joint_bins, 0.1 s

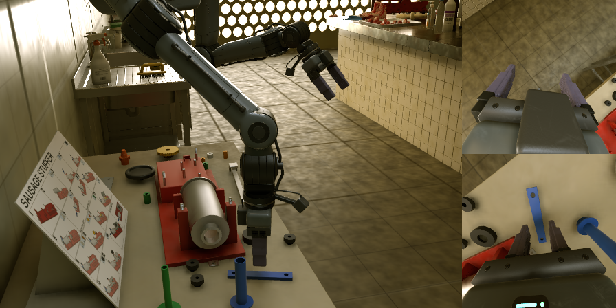R joints 65 24 -118 46 -46 7 -86, 531 -307 61, 0 0 -100, 46 -89 0, 39. L joints -15 6 0 125 -2 -70 1, 466 275 288, 64 6 -77, -3 -99 -10, 94. Torso joints 667. Base. Camera 976 -1061 643, -52 77 -37, 84 55 -4

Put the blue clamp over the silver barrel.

126 126 128 124 129 129 127 105 128 128 128 128 128 128 128 255 128 128 128 128
